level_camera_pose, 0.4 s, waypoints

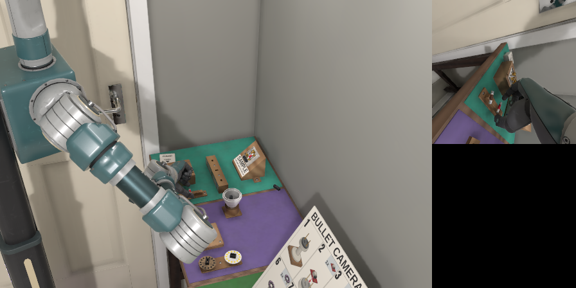R -87 1084 1203, 59 79 16, -25 -1 97, 22, tips 15 21 124, 15 72 126, 6 44 74, -10 41 65, -21 39 59. Base. Camera 1115, 0 60 80, 100 0 0
R478771551559579516475499597022t500500500i500500500m500500500r500500500l500500500 B500500500

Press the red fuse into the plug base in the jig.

R478772551560579515476500597014t500505500i500494500
